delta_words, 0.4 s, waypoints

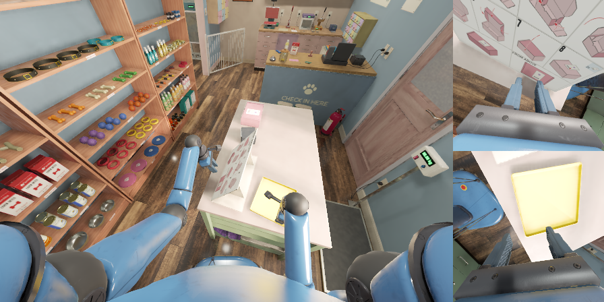R 252 718 231, 9 98 18, 45 -21 87, 70. L -67 711 473, 39 92 0, -1 0 -100, 28. Base. Head 0 50. Camera 1738, 0 77 64, 100 0 0

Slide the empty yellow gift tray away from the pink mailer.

done
